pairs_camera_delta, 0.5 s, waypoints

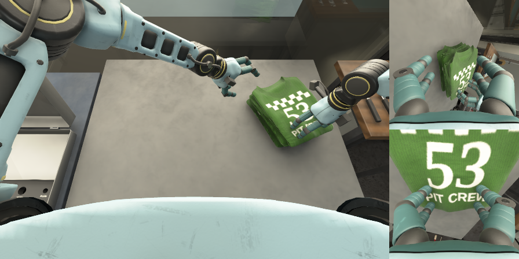R 372 -14 604, 0 43 90, 91 -36 18, 79, tips 19 -48 131, 19 48 131, -19 48 131, -19 -48 131. L 154 -163 617, 66 4 75, 64 -56 -53, 81, tips 19 49 131, 19 -48 132, -19 -48 131, -19 48 131. Base. Head 0 64. Camera 632, 0 -43 -90

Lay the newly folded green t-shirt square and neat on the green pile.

R: position x=+0 y=+2 z=+5 rotation rx=-0.1 ry=+0.1 rz=+0.3 grip=+1 thumb thumb_x=+0 thumb_y=+0 thumb_z=+0 index index_x=+0 index_y=+0 index_z=+0 middle middle_x=+0 middle_y=+0 middle_z=+0 ring ring_x=+0 ring_y=+0 ring_z=+0 | L: position x=+0 y=+0 z=+0 grip=+1 index index_x=+0 index_y=+0 index_z=+0 middle middle_x=+0 middle_y=-1 middle_z=+0 ring ring_x=+0 ring_y=+0 ring_z=+0 | base forward=+0 left=+0 turn_left=+0.0
